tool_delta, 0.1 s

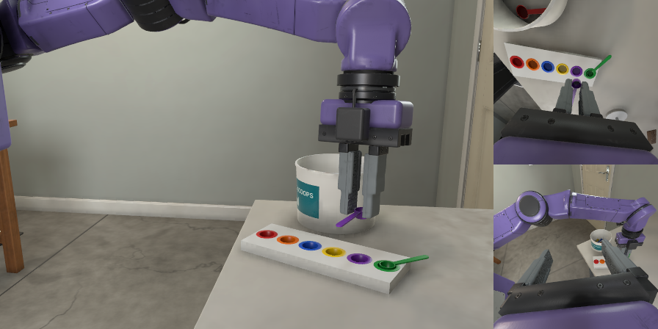R -129 -81 494, 46 38 80, 87 -2 -49, 94. L 132 178 514, -4 99 -11, 80 -3 -59, 17. Camera 262, 0 24 97, 100 1 0

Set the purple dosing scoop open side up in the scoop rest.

R500499501500500500500 L496503506499500496498
